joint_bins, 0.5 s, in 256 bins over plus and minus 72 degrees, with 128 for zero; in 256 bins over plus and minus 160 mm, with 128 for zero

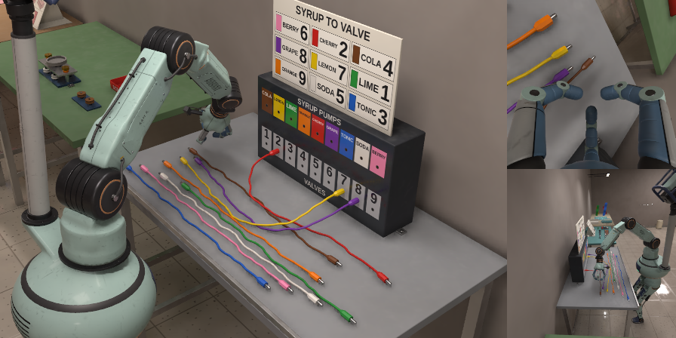R joints -22 42 89 -128 -38 137, 529 359 96, 7 58 -81, 90 31 30, 29, tips 0 -22 133, 20 12 132, -20 11 133. Torso joints 305. Base. Camera -477 -1204 1101, 52 68 -52, 79 -61 0

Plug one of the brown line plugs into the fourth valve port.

122 140 117 122 129 130 52 128 128 128 128 128 128 128 128 128 128 128 128 128
